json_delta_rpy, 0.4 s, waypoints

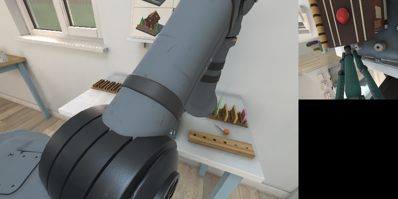R 473 3 899, 36 78 -51, 48 -62 -61, 31. Base. Camera 48 -207 1248, 77 29 -56, 36 -93 1

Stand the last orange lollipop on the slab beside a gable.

{"arm": {"position": {"x": -22.9, "y": -90.3, "z": 48.4}, "rotation": {"roll": -4.7, "pitch": 9.2, "yaw": -9.4}, "grip": 0.28}, "base": {"forward": 0.0, "left": -0.1, "turn_left": 0.0}}
